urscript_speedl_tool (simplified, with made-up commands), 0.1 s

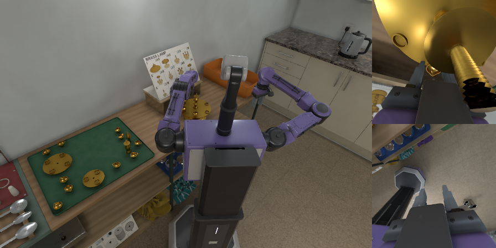R 473 804 1102, 0 100 0, 88 0 47, 42. L 26 927 1295, -18 98 11, -54 0 -84, 46. Base. Camera 1832, 3 67 74, 100 -4 0

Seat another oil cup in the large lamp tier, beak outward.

right: speedl(in_tool([0.000, 0.000, 0.000, 0.00, 0.00, 0.00]), a=5)
right: rq_move(141)
left: speedl(in_tool([-0.021, 0.012, -0.073, 0.00, 0.00, 0.00]), a=5)
left: rq_move(131)
set_base([0.000, 0.000, 0.00])
